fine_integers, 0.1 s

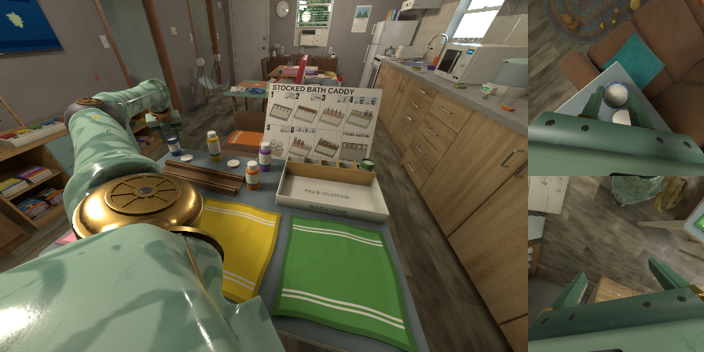R 400 -286 238, 0 0 -100, 0 100 0, 110. L 133 884 77, 3 34 -94, 100 -6 1, 42. Base. Head 62 38. Camera 141 76 433, 37 70 -61, 88 -47 0
40010,-28607,23843,9,-31404,4,11000,13270,88365,7738,-20954,-19799,-3842,4188,0,0,0,10837,6616

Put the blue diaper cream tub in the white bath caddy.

40021,-28611,23839,8,-31407,5,11000,13276,88338,8097,-20964,-19814,-3866,2960,9,-6,-4,10827,6617
